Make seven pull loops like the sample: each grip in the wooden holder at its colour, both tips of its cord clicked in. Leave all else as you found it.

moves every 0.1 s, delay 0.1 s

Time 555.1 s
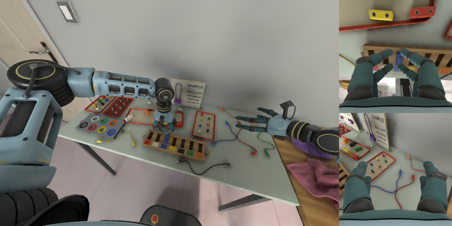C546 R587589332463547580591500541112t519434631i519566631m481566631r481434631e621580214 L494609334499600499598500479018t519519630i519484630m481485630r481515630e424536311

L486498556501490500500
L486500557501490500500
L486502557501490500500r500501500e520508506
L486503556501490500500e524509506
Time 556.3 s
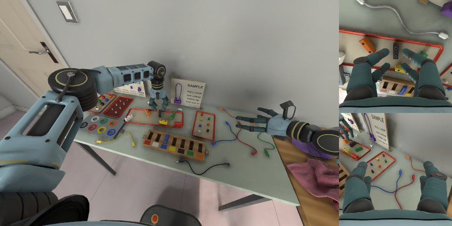C546 R587589332463547580591500541112t519434631i519566631m481566631r481434631e620580214 L485610372500600500600500503025t519520631i519479631m481480631r481520631e436543314

L500517500501501500500
L500524500
L500525500500502500500
L500522499
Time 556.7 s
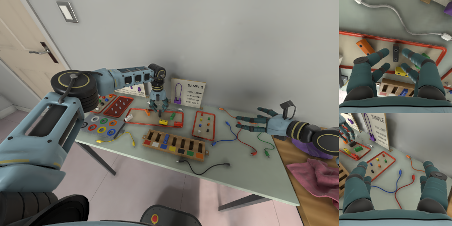C546 R587589332463547580591500541112t519434631i519566631m481566631r481434631e620580214 L485614372500600500600500502025t519520631i519479631m481480631r481520631e436545315

L500516499
L500510499
hold
hold
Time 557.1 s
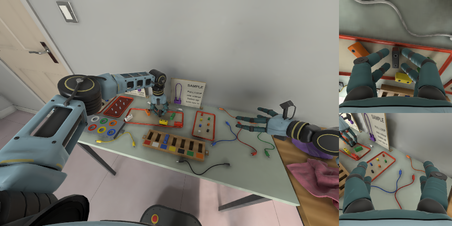C546 R587589332463547580591500541112t519434631i519566631m481566631r481434631e620580214 L485620372500600500600500501025t519520631i519479631m481480631r481520631e437548315

hold
Lt500495500i500504500m500505500r500495500
hold
Lt500495500i500504500m500505500
Lt500495500i500504500m500505500r500495500
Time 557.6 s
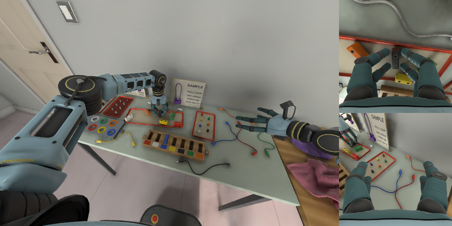C546 R587589332463547580591500541112t519434631i519566631m481566631r481434631e620580214 L485620372500600500600500501019t519517631i519482631m481483631r481518631e437548315

Lt500495500i500504500m500505500r500495500
Lt500495500i500504500m500501500r500499500
Lt500498499i500504498m500505498r500496498
Lt500494497i500511496m500511495r500489496
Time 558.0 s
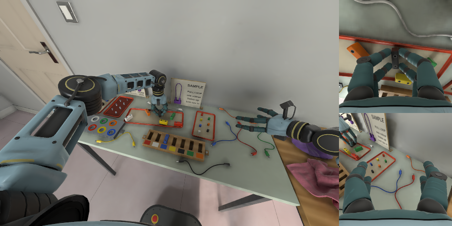C546 R587589332463547580591500541112t519434631i519566631m481566631r481434631e620580214 L485620372500600500600500501013t519513632i519484631m481485632r481515632e437548315

Lt500490495i500517493m500517492r500483493
hold
L500499499
L500494499
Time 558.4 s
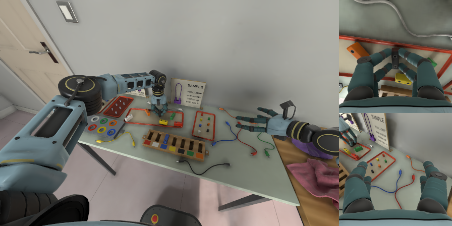C546 R587589332463547580591500541112t519434631i519566631m481566631r481434631e621580214 L485620372500600500600500501011t519512631i519485631m481487631r481514631e437548315

L500486499
L501474496
L505465491500502500500
L512464478500505500500
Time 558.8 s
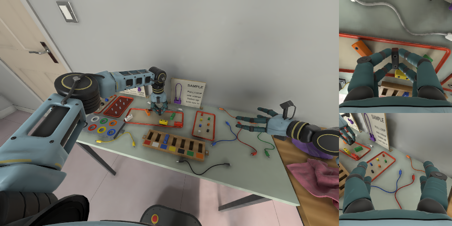C546 R587589332463547580591500541112t519434631i519566631m481566631r481434631e620580214 L485615372500600500600500501011t519512631i519485631m481487631r481514631e436546315

L520469465500507500500
L526480454500509500500
L530490448500509500500i500516493m500509496r500492496e494485496
L531497445499509500500e499487497
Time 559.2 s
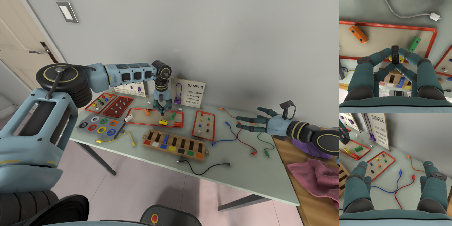C546 R587589332463547580591500541112t519434631i519566631m481566631r481434631e621580214 L492605361500600501600500493011t519512631i519485631m481492629r481508629e433540313

L532500444499509500500e503490498
L532501443499509500500e507491499
L532502443499509499500e510492499
L532503444499509499500
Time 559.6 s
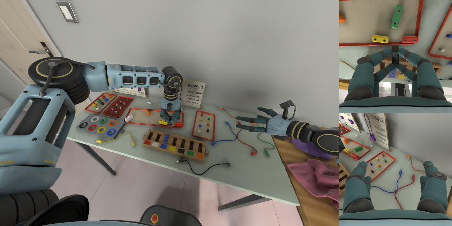C546 R587589332463547580591500541112t519434631i519566631m481566631r481434631e620580214 L502605343500600501599501483011t519512631i519485631m481492629r481508629e433536313

L530505446499508500500
L527511452499507500500
L523516459
L516519470
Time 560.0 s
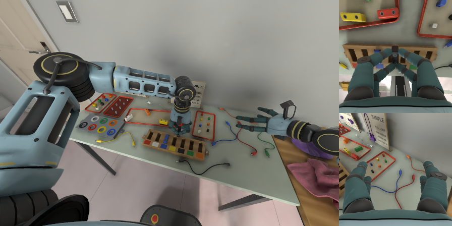C546 R587589332463547580591500541112t519434631i519566631m481566631r481434631e621580214 L512606326500600500597501474011t519512631i519485631m481492629r481508629e438533313

L510518480
L505513488500501499500
hold
hold
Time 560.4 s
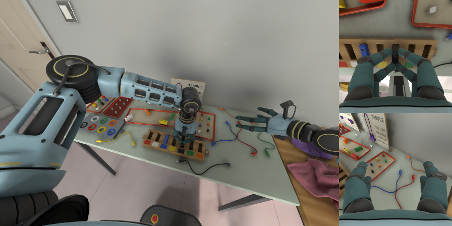C546 R587589332463547580591500541112t519434631i519566631m481566631r481434631e620580214 L516611320500600500596500473011t519512631i519485631m481492629r481508629e442535313

hold
hold
L500506499
L500511498500499499500
L500515498
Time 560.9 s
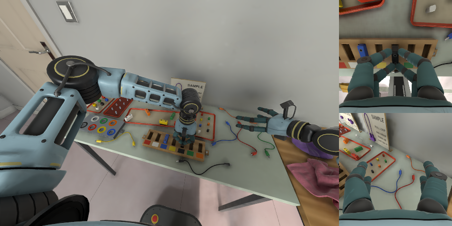C546 R587589332463547580591500541112t519434631i519566631m481566631r481434631e620580214 L516612319500600500596500473011t519512631i519485631m481492629r481508629e442535313

L500516498m500510495r500494497
L501518498
L501513499
hold
